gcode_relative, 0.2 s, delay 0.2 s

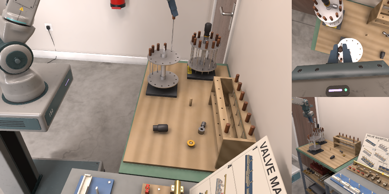R 622 264 352, 33 9 -94, 26 -97 0, 11. Camera 554 -733 691, -4 79 -61, 100 5 0

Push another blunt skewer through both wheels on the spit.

G91 G1 X0.8 Y0.3 Z-15.6 A0.0 B0.0 C0.0 S0.0
